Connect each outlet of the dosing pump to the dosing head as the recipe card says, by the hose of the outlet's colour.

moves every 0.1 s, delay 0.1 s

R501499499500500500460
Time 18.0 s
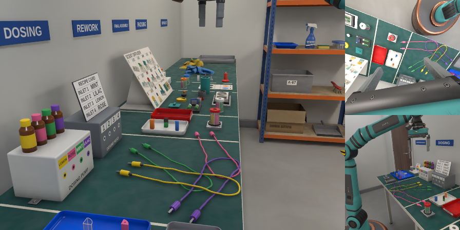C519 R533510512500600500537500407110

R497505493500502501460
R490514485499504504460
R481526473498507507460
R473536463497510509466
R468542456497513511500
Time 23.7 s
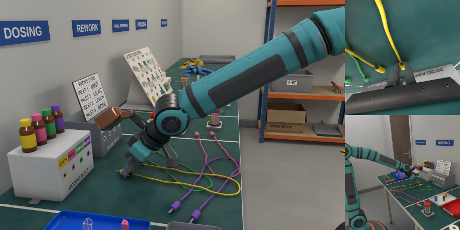C519 R467607436444580521464500407013

R490445486500497501500
R481444475500495501500
R473452464500493500500
R467467453500492500500
R465483447500491500500
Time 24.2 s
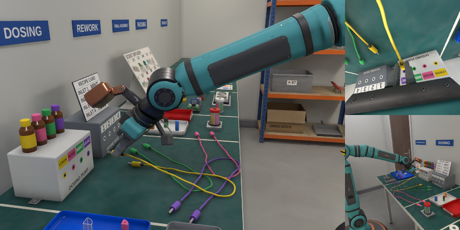C519 R462588430443580519468500405013

R466501446500491500500
R468516450500491500500
R473526463500493501500
R478528478
R486521491499498501500
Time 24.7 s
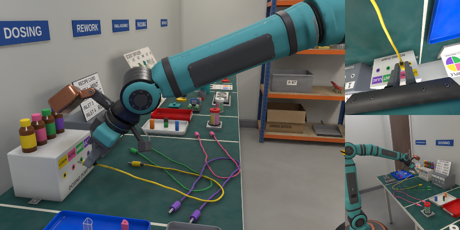C519 R449588411441580513479500402013

hold
hold
hold
hold
R497500500
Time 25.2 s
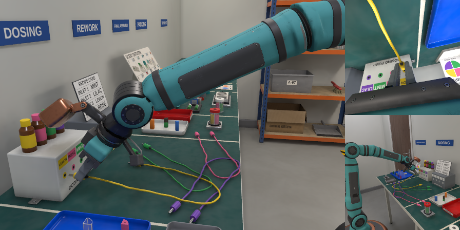C519 R445594409441580511481499402013

R492500501501500499500
R487500502
R484500503
R483499503
R483498503
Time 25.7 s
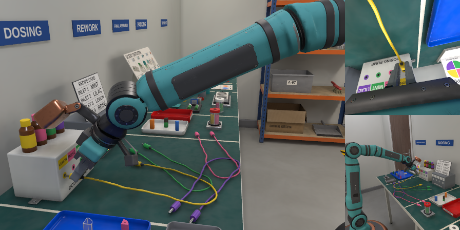C519 R441594409442580512481500402013

R483499503
R483498503
R485499502500499503500
R489499502
R495499501
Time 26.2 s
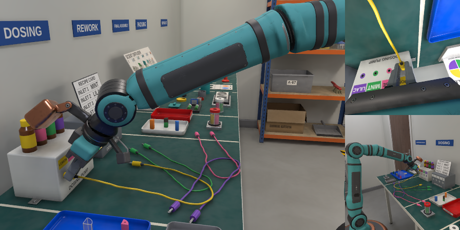C519 R438594410444582512481501402013

R500499500
R502499499
hold
hold
hold
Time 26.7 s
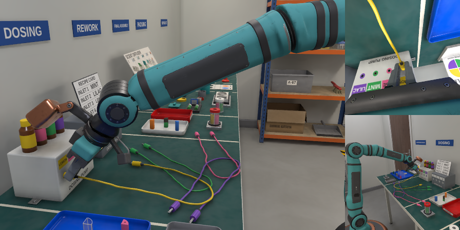C519 R438594410442581511481500402013

R500499500500500501521
hold
R501498500
hold
R503496500
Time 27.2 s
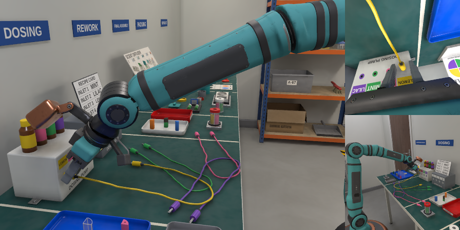C519 R438595410442580511481500402034

R507487501
R513476505500502501500
R521469518500506501500
R529469533500510501500
R533476548500514500500
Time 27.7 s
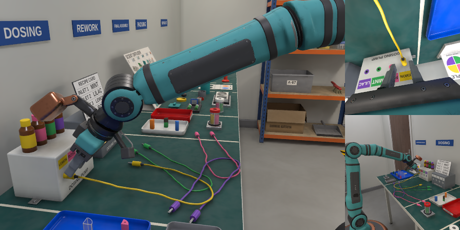C519 R442588413441580513478500402034

R535485557500517500500
R535492562500518500500
R535497564500519500500
R535500565501519500500
R535503565501519500500
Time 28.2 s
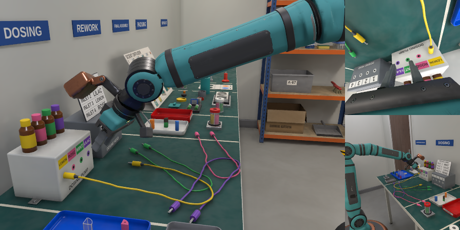C519 R455583435445580525457499410034

R535506565501519500500
R534511564501518500500
R531519562501518500500
R527527557501516500500
R519531545501512500500
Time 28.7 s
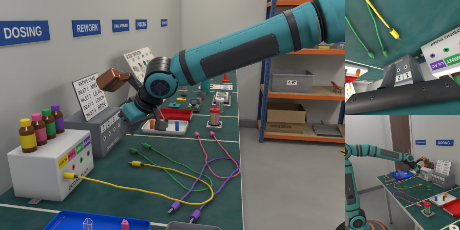C519 R468588460453580538436499423034

R511531532501508500500
R505523517
hold
R502504502500501500500
hold
